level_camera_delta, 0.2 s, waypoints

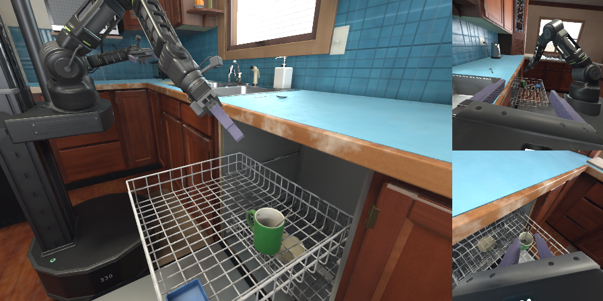R 28 160 487, 64 69 -36, -10 -38 -92, 36. L -406 -46 1132, 54 17 -82, -84 14 -52, 110. Camera 1031, 0 38 92, 100 1 0

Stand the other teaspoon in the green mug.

R498472523498486505500 L500500500500500500500
